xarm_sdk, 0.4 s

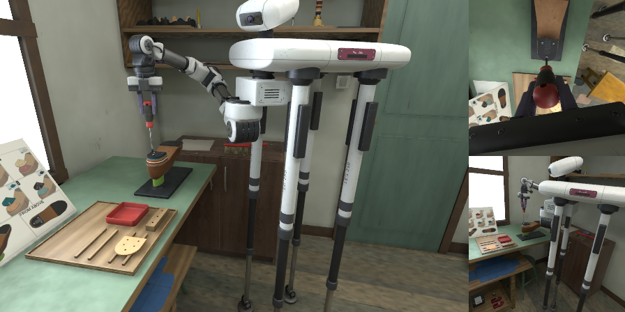R 565 -136 338, 0 1 -100, -98 19 0, 31. Base. Camera 567 874 521, -30 -89 -35, -95 31 2
arm.set_servo_cartesian([564.5, -136.3, 338.4, 180.0, 0.4, -100.7])
arm.set_gripper_position(242)
base.move(0.0, 0.0, 0.0)

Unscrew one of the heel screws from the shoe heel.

arm.set_servo_cartesian([562.7, -137.1, 330.1, 180.0, 0.4, -99.7])
arm.set_gripper_position(168)
base.move(-0.1, 0.0, 0.0)
